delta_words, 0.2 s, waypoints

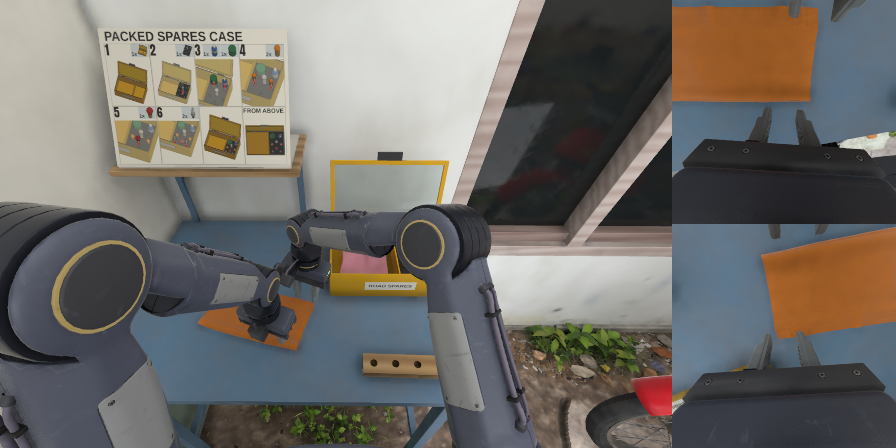R -77 629 433, -7 100 -7, -94 -4 34, 35. L -143 625 321, -1 100 9, 94 4 -34, 34. Base. Head 0 41. Camera 697, 0 66 75, 100 0 0

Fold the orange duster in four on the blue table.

R left 1 down 5 near 1 ccw 2 L right 17 down 7 away 2 ccw 2 B500500500
